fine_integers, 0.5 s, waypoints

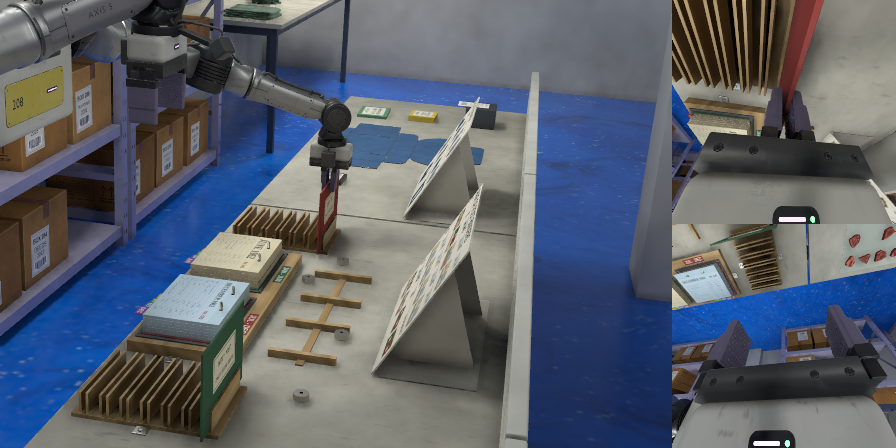R 420 -280 540, 0 0 -100, 0 -100 0, 94. L 480 697 150, 0 0 -100, 100 2 0, 9. Base. Camera 920 -1575 862, -17 93 -33, 98 20 6
41964,-28011,54006,-31415,8,-2,9400,47986,69730,15009,-21997,-22376,38,865,0,0,0

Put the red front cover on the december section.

41954,-27986,54007,-31414,7,-2,9400,48060,69626,16114,-21998,-22377,35,0,1,1,-2
